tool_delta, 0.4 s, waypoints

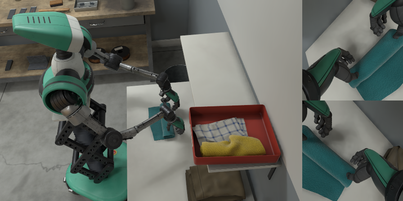R 49 1414 1040, -30 95 1, 92 29 25, 38, tips 15 20 124, 21 73 126, 4 73 125, -12 74 121, -28 76 109. L 34 1411 1204, -30 95 -5, -94 -29 16, 38, tips 15 -20 124, 21 -73 125, 4 -74 125, -12 -73 122, -28 -76 109. Base. Camera 2241, -4 74 67, 100 6 0

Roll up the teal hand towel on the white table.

R498503519504500500501t500499500i500500500m501501500l500500500 L498494518496501500501t500501500i500499501l500500500 B501500500
